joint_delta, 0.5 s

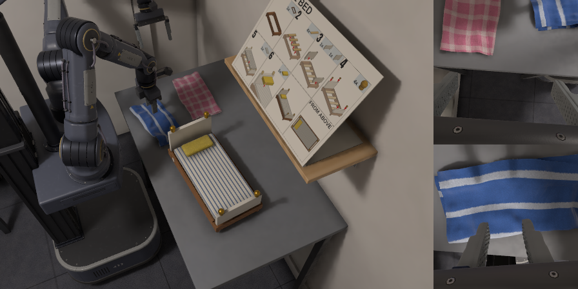R joints -67 47 -34 112 13 41 17, 338 29 847, 0 -1 -100, 20 -98 1, 38. L joints 67 47 80 93 -40 78 -72, 452 282 935, 0 -47 -88, -100 -1 0, 110. Torso joints 460. Base. Camera 138 -1022 2019, 25 54 -81, 91 -40 1

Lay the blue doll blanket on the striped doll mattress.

R530525513505510465488500 B500500500
